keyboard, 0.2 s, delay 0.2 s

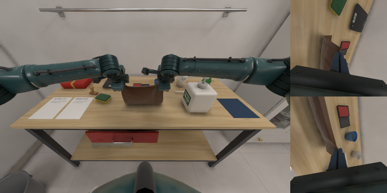R 82 274 456, 0 74 67, -1 -67 74, 2. L -120 276 458, -1 74 67, 1 -67 74, 2. Base. Head 0 38. Camera 1216, 0 62 79, 100 0 0

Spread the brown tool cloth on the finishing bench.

R> f12 s16 L> f13 s15
